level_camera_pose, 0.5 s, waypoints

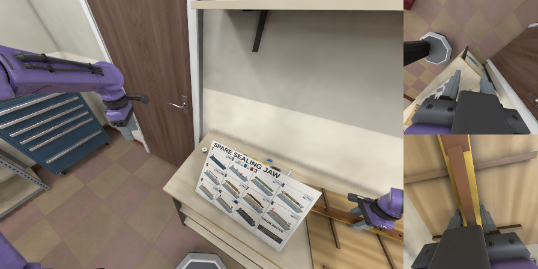R 664 674 166, 0 100 0, -36 0 -93, 42. L -278 361 391, 0 100 0, -10 0 100, 46. Base. Camera 708, 0 69 72, 100 0 0
R666668291500600500464500407042 L430590348500600500490500600046 B500500500

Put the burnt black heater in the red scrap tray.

R666666291500600500464500407062 L430590348500600500490500599046 B500500501
